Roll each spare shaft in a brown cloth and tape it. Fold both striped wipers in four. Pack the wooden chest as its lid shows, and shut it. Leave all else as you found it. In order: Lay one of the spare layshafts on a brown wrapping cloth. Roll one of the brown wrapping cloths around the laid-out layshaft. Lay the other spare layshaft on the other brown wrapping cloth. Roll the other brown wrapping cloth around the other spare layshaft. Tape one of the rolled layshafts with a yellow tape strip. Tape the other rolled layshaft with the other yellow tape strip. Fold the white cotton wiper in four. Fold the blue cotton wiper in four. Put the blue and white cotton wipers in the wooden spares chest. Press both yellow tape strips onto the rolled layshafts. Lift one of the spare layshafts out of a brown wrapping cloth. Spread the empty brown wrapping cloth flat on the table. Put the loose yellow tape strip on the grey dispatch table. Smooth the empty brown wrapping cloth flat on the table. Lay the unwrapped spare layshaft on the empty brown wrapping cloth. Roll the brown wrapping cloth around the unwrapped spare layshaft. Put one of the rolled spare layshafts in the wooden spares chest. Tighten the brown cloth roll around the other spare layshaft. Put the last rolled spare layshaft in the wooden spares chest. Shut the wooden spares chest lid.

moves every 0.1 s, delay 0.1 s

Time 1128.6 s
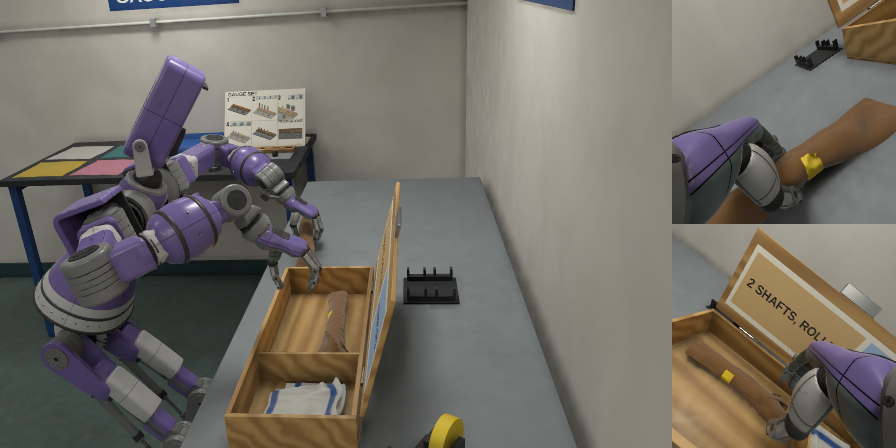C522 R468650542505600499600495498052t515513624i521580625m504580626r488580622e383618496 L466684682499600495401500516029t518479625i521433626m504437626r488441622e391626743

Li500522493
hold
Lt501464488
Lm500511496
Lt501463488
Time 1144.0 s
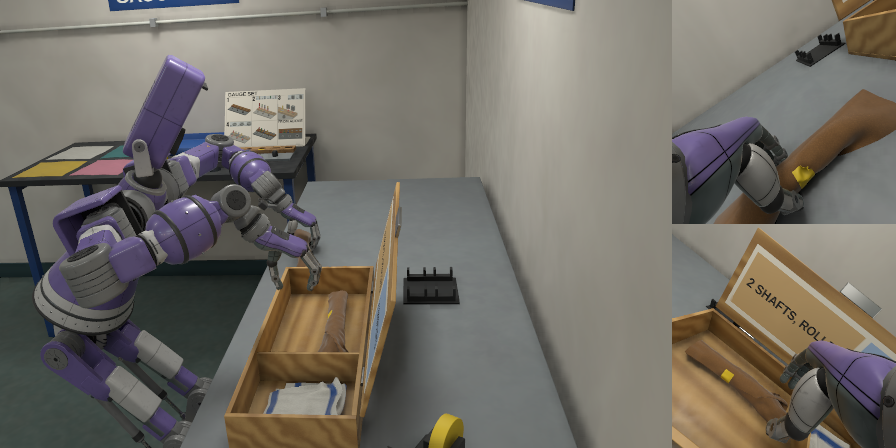C522 R468650542505600499600495498052t515513624i521580625m504580626r488580622e383618496 L464689677500600495400501509032t517486626i521436626m503441627r487443623e395626742

Lt501461489i499519493m501511494r501506497
Lt502458487i499521492m501512494
hold
Li499520492
hold
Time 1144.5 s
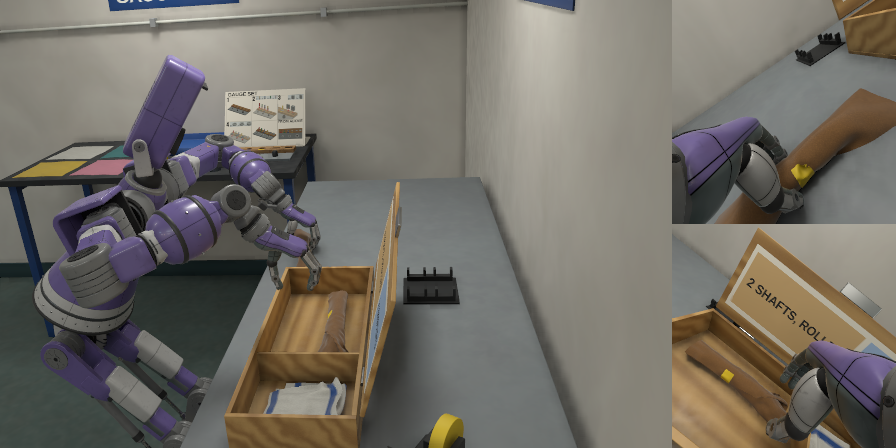C522 R468650542505600499600495498052t515513624i521580625m504580626r488580622e383618496 L464690678500600495400500509030t518484625i522437626m504440626r487444622e395626742

Lm500513495
hold
Li499521492
hold
hold
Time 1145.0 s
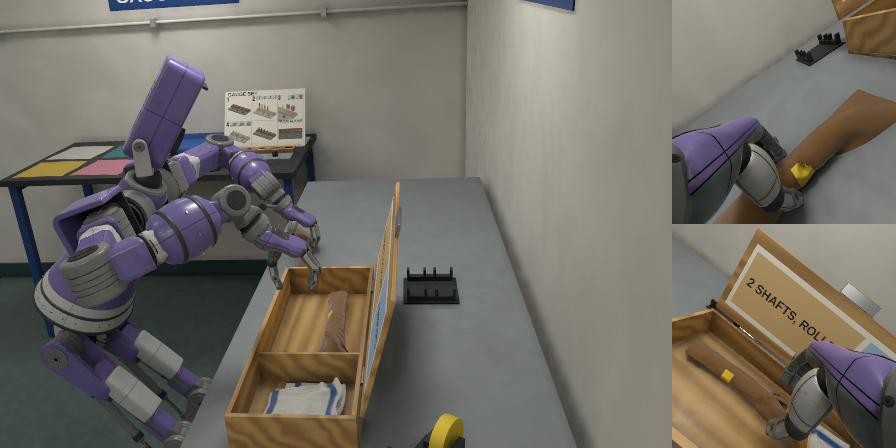C522 R468650542505600499600495498052t515513624i521580625m504580626r488580622e383618496 L464690678500600495400500509029t518483625i520437626m504440626r487444622e395626742

hold
hold
L499498500
L499497500
L500494500
